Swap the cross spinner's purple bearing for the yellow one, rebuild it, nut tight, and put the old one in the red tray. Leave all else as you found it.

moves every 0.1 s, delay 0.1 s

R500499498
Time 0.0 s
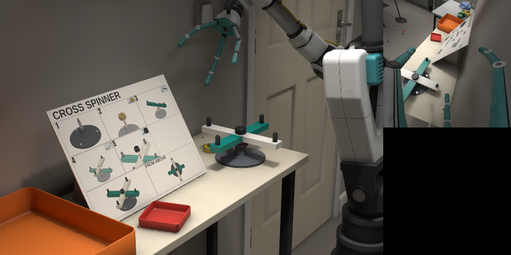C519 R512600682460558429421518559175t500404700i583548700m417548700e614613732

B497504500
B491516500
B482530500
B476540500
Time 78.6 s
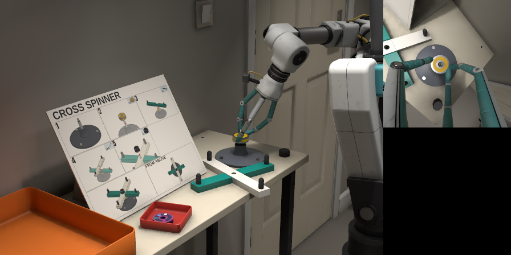C519 R538651668457589518533497594029t500453700i507507699m498505698e637586713

R501506498
R501506498
R501505498
R500503499
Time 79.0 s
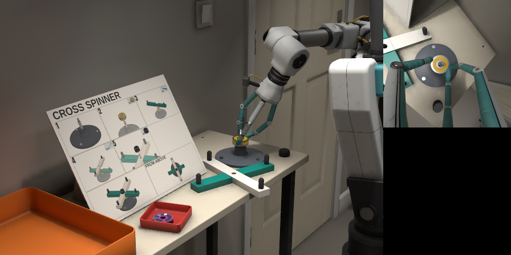C519 R539654668457588517533498594029t500453700i507507699m498505698e637587713

R500502499
hold
hold
R500501499501500499500t500515498i495495497m501496498
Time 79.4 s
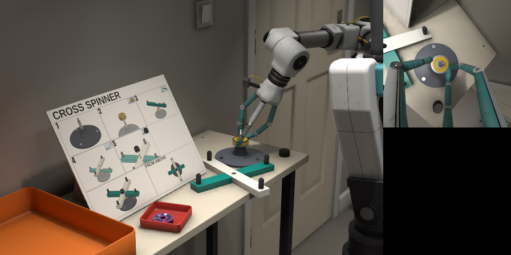C519 R538654668456588517533498594029t500453699i507507699m498505698e637587713

Rt500505499i498498499m500499499e501497500
Rt500499500i501500500m499500500
Rt500498500i501500500
Rt500498500i502500500m499500500
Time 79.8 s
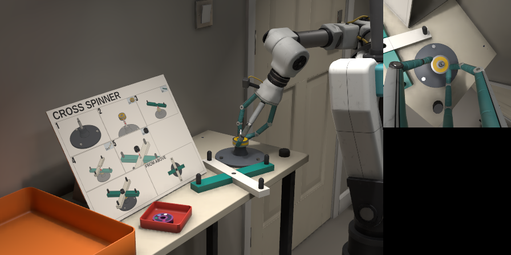C519 R539654668457589518533497594033t500451699i508508699m497506698e636587713

R500498498t500498500i502501500m498501500
R500490498t500495500i506503500m492503500
R500480498t500490500i516508500m482508501
R500471499t500486500i524512500m474512501
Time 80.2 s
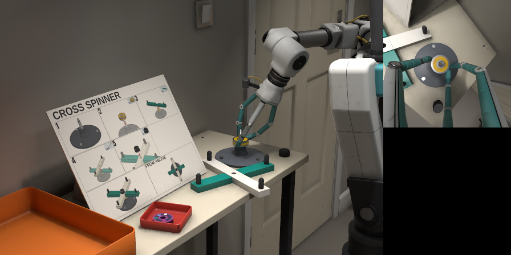C519 R539653668457589518533497594048t500445699i516512699m488510698e636586713

R500466498t500484500i529515500m469515501
R499464494499500498500t500484500i525513500m472515500
R496464487499499496500i516509500m481510500
R491470470498498492500t500496500i508504500
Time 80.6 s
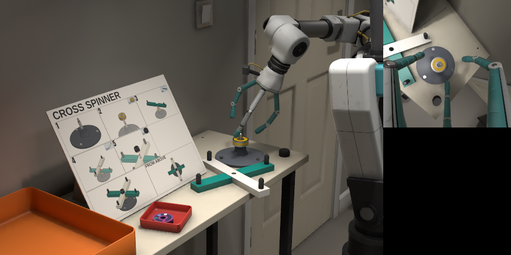C519 R538642667458589517533497594111t500425699i548528700m453528699e634582713

R485477453497497489500t500502500e433480499
R482486438496497487500t500504500e415481494
R480492432496497487500t500504500e410482487
R481497430496497487500t500504500e411487480
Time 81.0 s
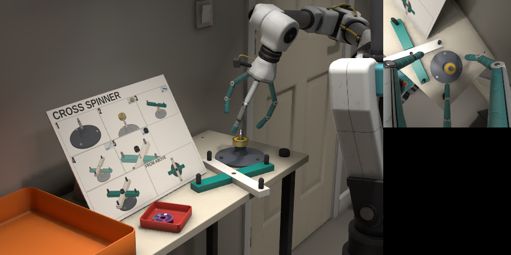C519 R534637651469594513530497595113t500428699i551529700m450529699e610575712

R481500430495496487500t500504500e417492475
R482509433495496486500t500504500
R483521438494495485500t500504500
R486538451494495484500t500504500
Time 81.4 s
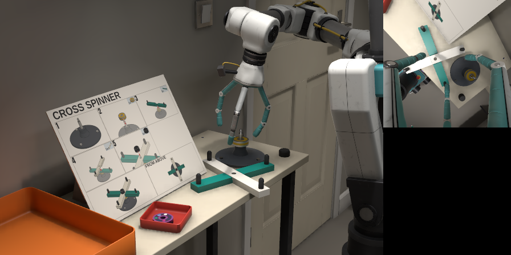C519 R530639630484598507525497597110t500433699i551529700m450529699e583574702

R489549465494495485500t500505500
R494549480495496488500t500505500
R497542490496498492500t500504500
R499527496497499496500t500504500
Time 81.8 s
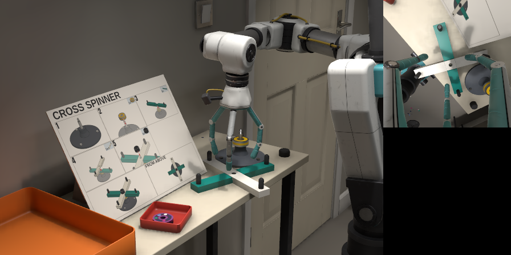C519 R528654621498600501520499598106t500439699i551529700m450529699e572584697

R500514498
hold
hold
hold
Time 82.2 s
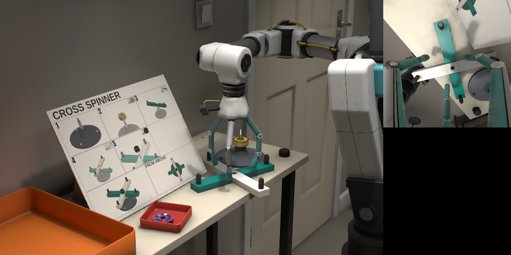C519 R528658621500600500520500598104t500442699i551529700m450529699e573587697

hold
R500505498t500506500i496498500m505497500
R500511498
R500515498t500505500i496497500m505497500
R500515498t500503500i496497500m503498500
R500513498t500507500i492495500m509495500
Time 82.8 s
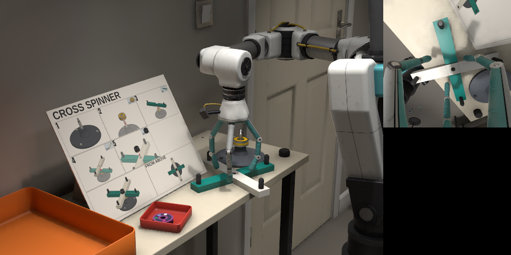C519 R528661621500600500520500598093t500448699i547527700m455526699e573589697

R500512498t500501500i499499500m501499500
R500509499i500501500
Ri502501500m496502500
hold
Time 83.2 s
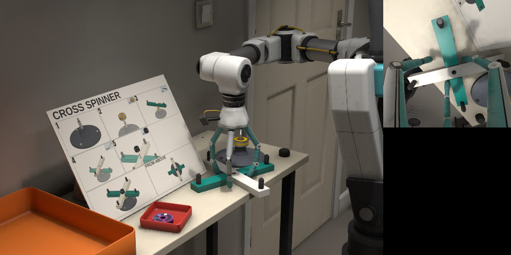C519 R528665620500600500520500598087t500450699i543525700m457524699e573591697

hold
hold
Rt500505500i496498500m504498500
hold
Rt500505500i496498500m504498500
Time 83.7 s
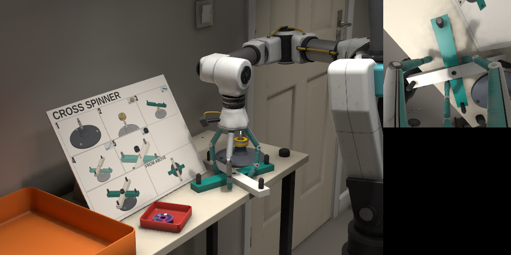C519 R528665620500600500520500598081t500453699i541523700m459523699e573591697

Rt500505500i496498500m504498500
Rt500505500i496497500m504498500
Rt500505500i496497500m504498500
Rt500505500i495497500m504498500
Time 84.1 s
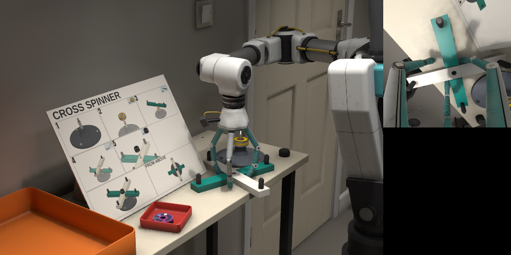C519 R528665620500600500520500598070t500459699i536520700m464521699e573591697

Rt500505500i495498500m504497500
Rt500505500i495498500m504497500
Rt500505500i500500499m499500500
Rt500505500m499501500
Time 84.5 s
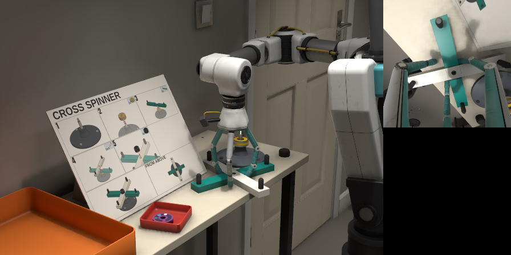C519 R528665620500600500520500598062t500466699i533519700m466519700e573591697

Rt500505500
Rt500505500
Rt500505500
Rt500504500
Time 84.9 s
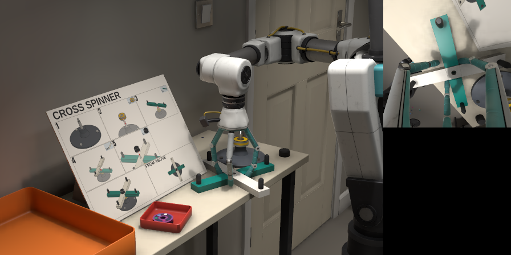C519 R528665620500600500520500598059t500472699i534519699m465520699e573591697

Rt500504500
Rt500504500
Rt500504500
Rt500504500
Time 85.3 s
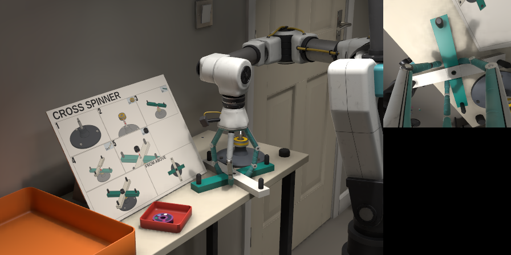C519 R528665620500600500520500598055t500478699i534519699m465520699e573591697

Rt500504500
Rt500504500
Rt500504500
Rt500504500
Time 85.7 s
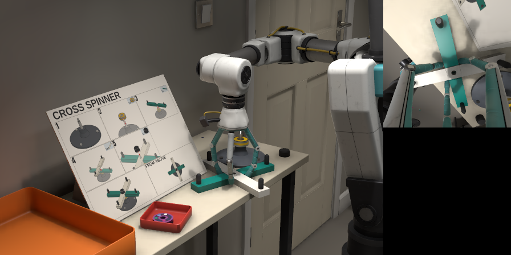C519 R528665620500600500520500598052t500483699i534519699m465520699e573591697

Rt500504500
Rt500504500
Rt500504500
Rt500506498i492495499m509495499
Rt500517493i475486494m525485494
Rt500528487i461477487m539477487
Rt500530486i459476485m541476485
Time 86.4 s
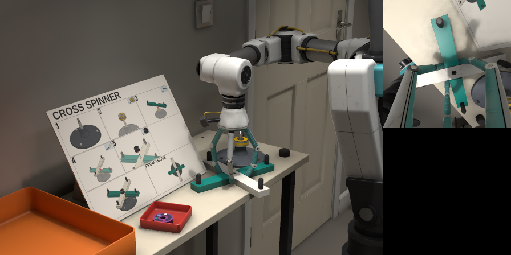C519 R528665620500600500520500598044t500489699i532519699m468519699e573591697

Rt500529486m540476485
Rt500528487
Ri460475485
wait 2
R500489498501500499500
R500480498502500499500
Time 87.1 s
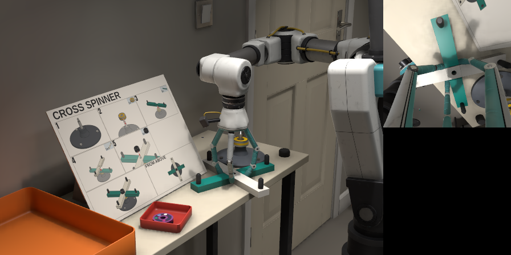C519 R528665620500600500520500598043t500490698i531519699m469519699e572591697

R500470498503499499500
R500464499503498500500
R501451502502495500500e502471501
R502441508501492500500e509467505
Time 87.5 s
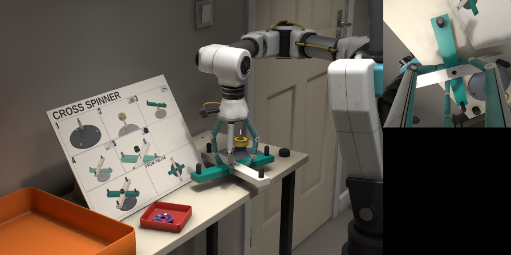C519 R528655621500600503518497598043t500490698i531519699m469519699e571585696

R507439522500489500500e524468513
R511446538500487500500e539475521
R515462554500486500500t500526488i460474484m539475485
R517477564501487499500
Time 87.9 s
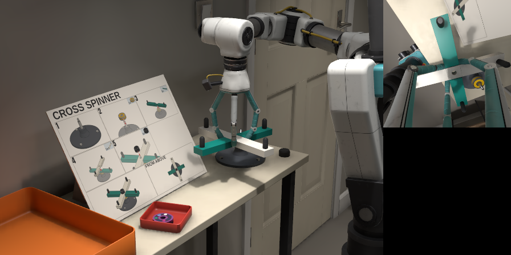C519 R530638630500600502506498600043t500490698i531519699m469519699e580576701

R519491569501487499500
R518500569501488499500
R515507557501490500500
R512512542501492500500
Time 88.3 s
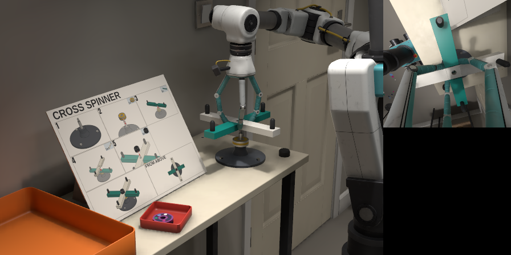C519 R535637652500600502492498600043t500489698i532518699m469519699e600578709

R507510523501495500500
R503506511
hold
hold
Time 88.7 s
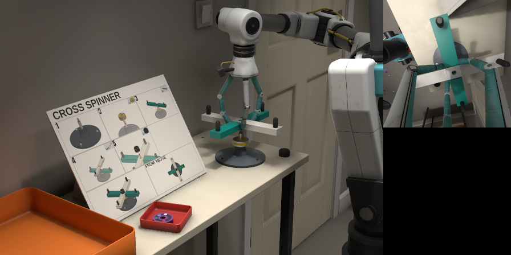C519 R537640658500600503488497599043t500489698i532518699m469519699e605580711

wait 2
R500500498502500500500
R501502498
R501504498
R501505498t500526489i460474484m538475484
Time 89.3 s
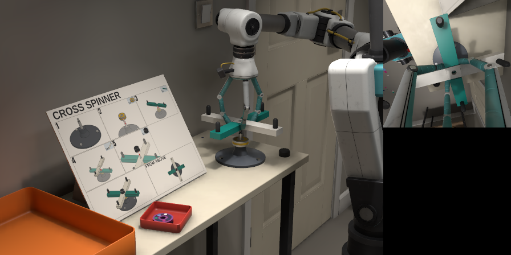C519 R537641659500600504488496599043t500489698i532518699m469519699e605581711

R501506498
R500506498
R500506498
R500505499
